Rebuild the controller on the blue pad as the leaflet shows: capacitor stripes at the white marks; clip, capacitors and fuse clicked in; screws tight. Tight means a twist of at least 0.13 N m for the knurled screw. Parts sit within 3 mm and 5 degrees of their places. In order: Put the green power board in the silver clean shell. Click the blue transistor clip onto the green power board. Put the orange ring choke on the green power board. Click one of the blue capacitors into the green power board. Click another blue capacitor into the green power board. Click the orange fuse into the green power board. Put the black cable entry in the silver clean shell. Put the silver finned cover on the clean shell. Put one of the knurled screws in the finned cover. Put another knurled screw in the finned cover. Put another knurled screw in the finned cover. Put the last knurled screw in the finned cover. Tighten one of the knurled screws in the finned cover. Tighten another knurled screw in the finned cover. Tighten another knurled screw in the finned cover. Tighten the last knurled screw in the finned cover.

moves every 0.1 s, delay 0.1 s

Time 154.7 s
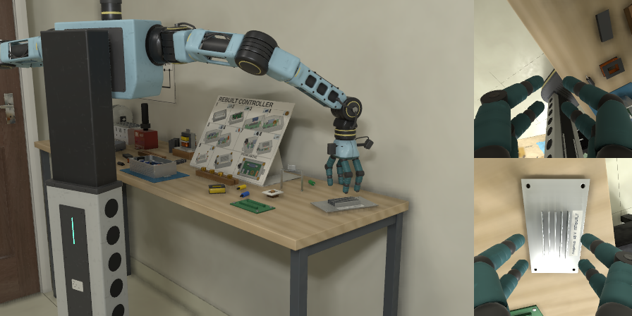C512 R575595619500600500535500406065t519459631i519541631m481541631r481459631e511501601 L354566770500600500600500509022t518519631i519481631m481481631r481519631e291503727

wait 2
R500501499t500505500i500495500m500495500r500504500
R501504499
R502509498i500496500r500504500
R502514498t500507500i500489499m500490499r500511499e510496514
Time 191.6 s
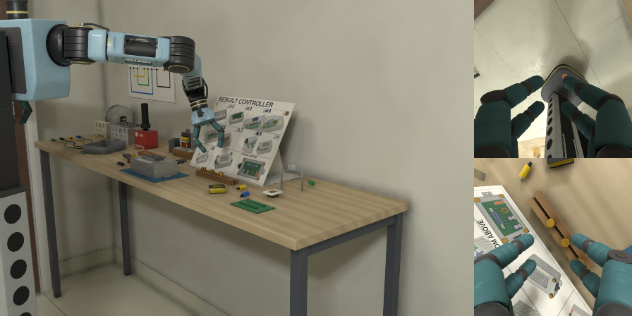C512 R476582703528593476404528496044t519470631i519530631m481530631r481470631e457503645 L286566759500600500600500509022t518519631i519481631m481481631r481519631e224503715

R519505472477462511500
R512509477483472508500
R506511485490483505500
R503510492
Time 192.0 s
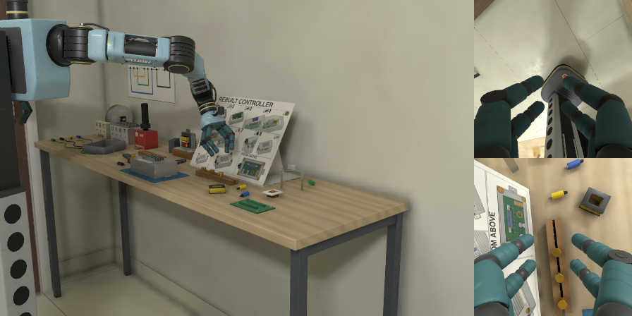C512 R485583693531588464417506444044t519470631i519530631m481530631r481470631e457503644 L286566759500600500600500509022t518519631i519481631m481481631r481519631e224503715

R501507497498497501500
hold
R499501499
hold
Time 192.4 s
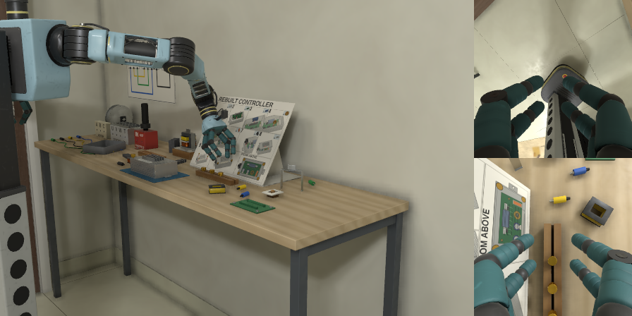C512 R486586691532587462423499436044t519470631i519530631m481530631r481470631e457504644 L286566759500600500600500509022t518519631i519481631m481481631r481519631e224503715

hold
hold
hold
R499499500
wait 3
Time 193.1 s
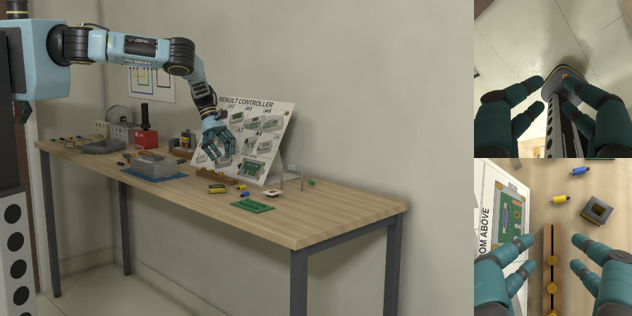C512 R486586691532587462423499436044t519470631i519530631m481530631r481470631e456504644 L286566759500600500600500509022t518519631i519481631m481481631r481519631e224503715

R499503499t500505500i500495500m500495500r500505500
R500508499
R500515499500500499500t500506500i500495500m500495500r500505500e498504508
R500520499t500502500i500498500m500498500
R500523500t500509498i500487497m500488497r500513497
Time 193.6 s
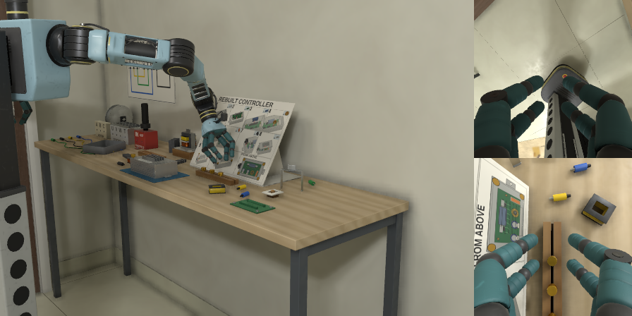C512 R486590691532587462423500436034t519475631i519525631m481525631r481474631e456505645 L286566759500600500600500509022t518519631i519481631m481481631r481519631e224503715

R500523500t500502500i500497500m500497500r500503500
R500521499t500509498i500488497m500488497r500512497
R500518499t500498501i500503501m500503501r500497501
R499513499m500503501
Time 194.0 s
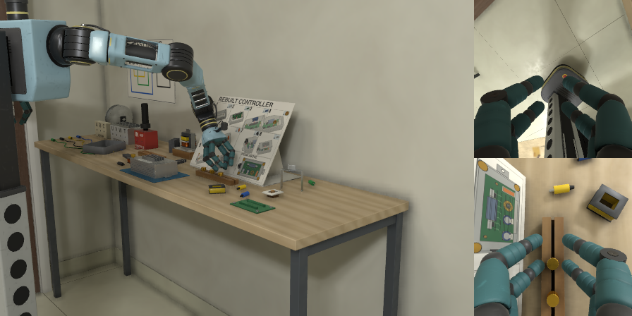C512 R486597691532586461423500436019t519482630i519517630m481517630r481483630e455508649 L286566759500600500600500509022t518519631i519481631m481481631r481519631e224503715

R499508499
Rt500498500
R500501499
hold
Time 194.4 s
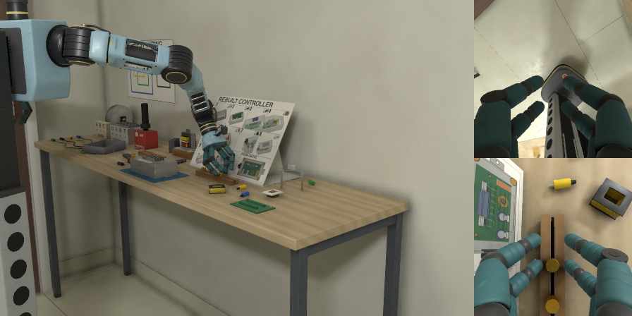C512 R486600691532586461423500436027t519478631i519521631m481521631r481479631e454510650 L286566759500600500600500509022t518519631i519481631m481481631r481519631e224503715

R500500499
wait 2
Rm500489499r500511499
Rm500483494r500517494
Rm500483494r500517494
Rm500483493r500517493
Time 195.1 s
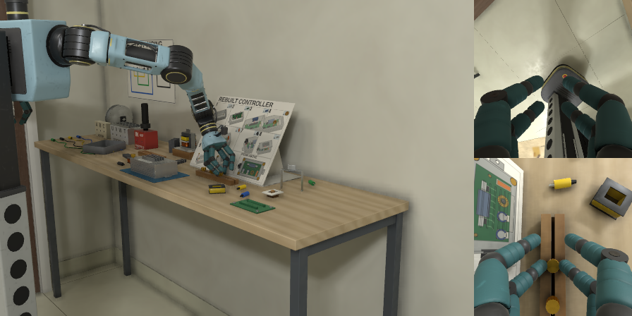C512 R486600691532586462423500436027t519478631i519522631m481515630r481485630e454510650 L286566759500600500600500509022t518519631i519481631m481481631r481519631e224503715

Rm500483493r500517493
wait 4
R500498499
R500495499
R499491499
R499486499
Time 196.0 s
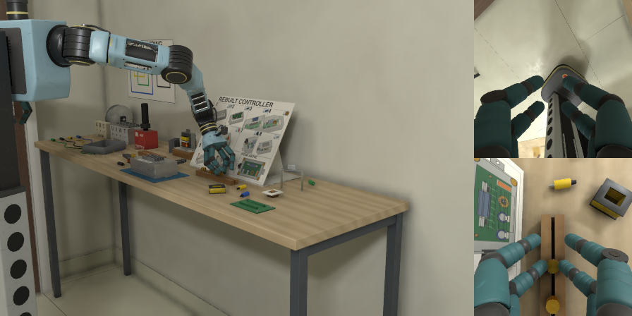C512 R486600691532586462423500436027t519478631i519522631m481514630r481486630e454510649 L286566759500600500600500509022t518519631i519481631m481481631r481519631e224503715

R499480499
R500475499
R500475499
R500479499
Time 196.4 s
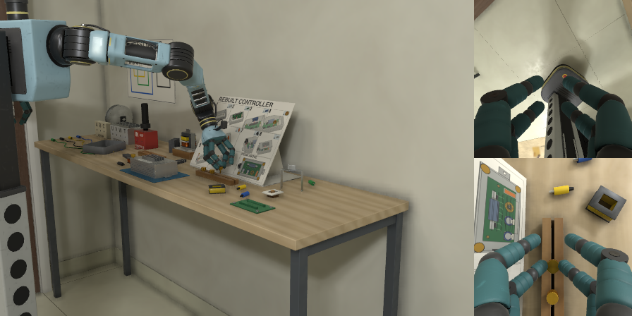C512 R486595691532587462424500436027t519478631i519522631m481514630r481486630e455507647 L286566759500600500600500509022t518519631i519481631m481481631r481519631e224503715

R500487499
hold
hold
hold
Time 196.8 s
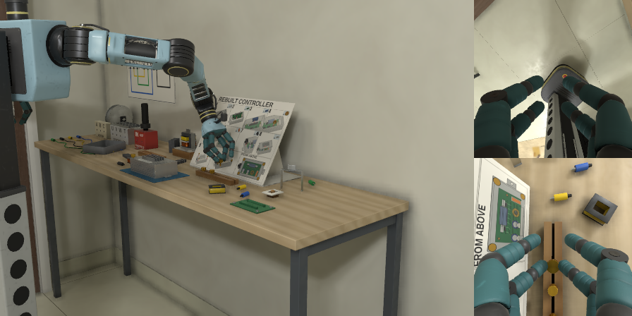C512 R486589691532587462424500435027t519478631i519522631m481514630r481486630e456505645 L286566759500600500600500509022t518519631i519481631m481481631r481519631e224503715

R495494503500498500500
R489487507501495501500
R479475515502491502500e502487500
R470465523502486503500
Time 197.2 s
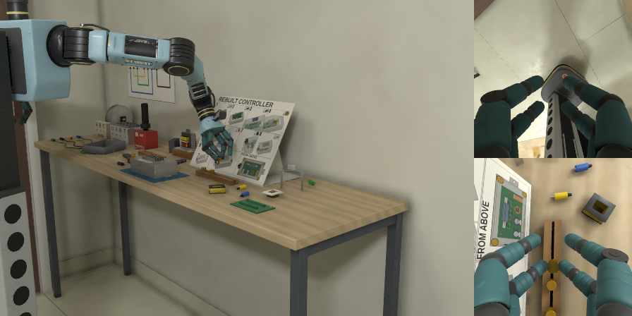C512 R484586692533587463426500433027t519478631i519522631m481514630r481486630e456504645 L286566759500600500600500509022t518519631i519481631m481481631r481519631e224503715

R461460529502483503500
R455460534501480503500
R450467538501478503500
R447476541501476503500
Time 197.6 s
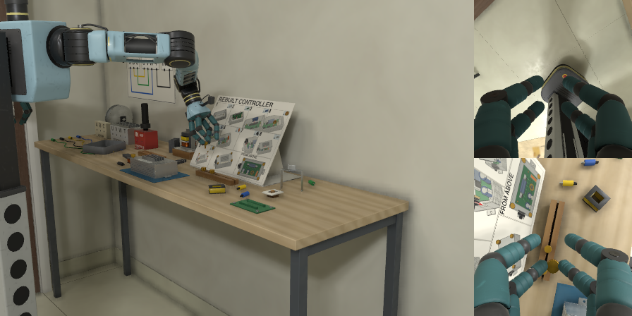C512 R472574703537589472441500420027t519478631i519522631m481514630r481486630e457499646 L286566759500600500600500509022t518519631i519481631m481481631r481519631e224504715

R444487544501474502500e490493533
R442494545502473501500
R440498546501473500500
R440502545501473499500
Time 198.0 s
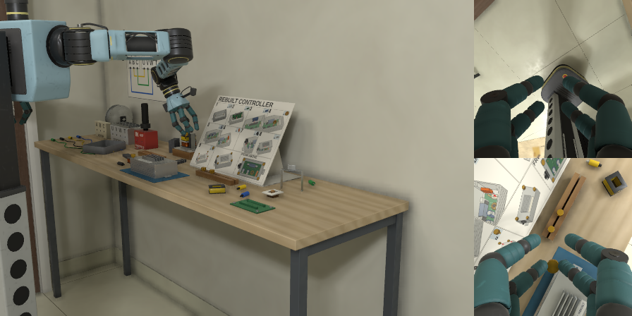C512 R454569718542590485467500406027t519478631i519522631m481514630r481486630e454496655 L286566759500600500600500509022t518519631i519481631m481481631r481519631e224503715

R441509545501474498500
R444517543501475498500
R447527540501476497500
R451533537500478497500
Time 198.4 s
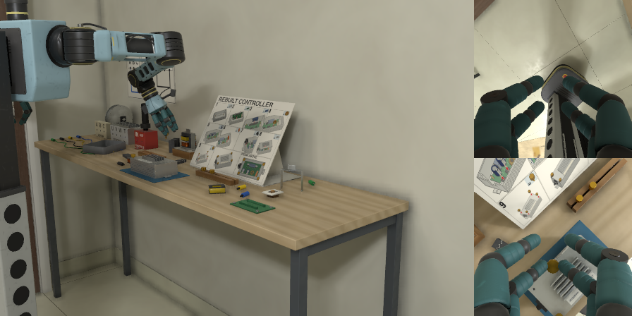C512 R435573734547588498496500400028t519478631i519522631m481514630r481486630e446498670 L286566759500600500600500509022t518519631i519481631m481481631r481519631e224503715

R459535530500481497500e467519532
R469532523501485498500e473516523
R482525513e481512515
R491517506501495499500
